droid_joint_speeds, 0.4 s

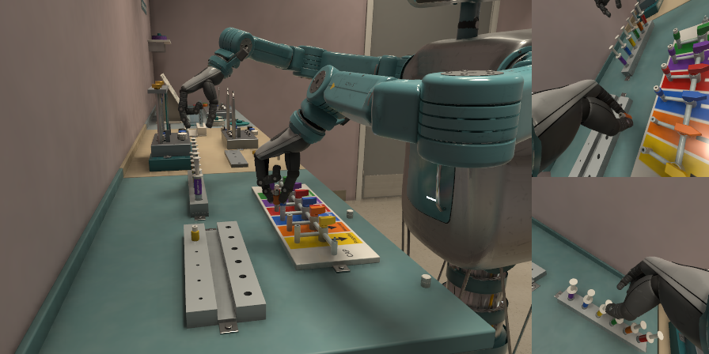R joints 107 45 -86 87 81 -63 45, 632 -195 194, -2 24 -97, 100 10 0, 21, tips 15 22 124, 15 72 125, 6 44 74. L joints 95 42 -87 124 56 -70 57, 477 85 93, 0 0 -100, -87 49 0, 0, tips 20 -37 124, 16 -59 125, 6 -45 63. Torso joints 252. Base. Camera 573 833 335, -10 -96 -26, -99 10 0

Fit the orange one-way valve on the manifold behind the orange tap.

[0.02, 0.00, 0.01, 0.01, 0.00, -0.01, 0.00, 0.78, 0.000, 0.000, 0.000, 0.000, 0.000, 0.000, 0.000, 0.000, 0.000, -0.03, -0.16, -0.07, 0.16, -0.18, -0.14, 0.30, 1.00, -0.006, 0.014, 0.006, -0.001, -0.011, 0.005, 0.000, -0.003, -0.002, -0.006, 0.000, 0.000, 0.000]
